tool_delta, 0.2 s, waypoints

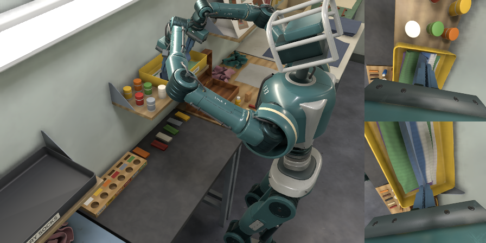R 29 728 1368, -28 95 17, -81 -32 49, 3. L -69 728 1204, -27 95 16, -81 -32 49, 3. Base. Camera 1958, 0 65 76, 100 0 0

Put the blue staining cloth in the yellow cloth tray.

R500474514513499500497 L500474515513500500504 B500500500
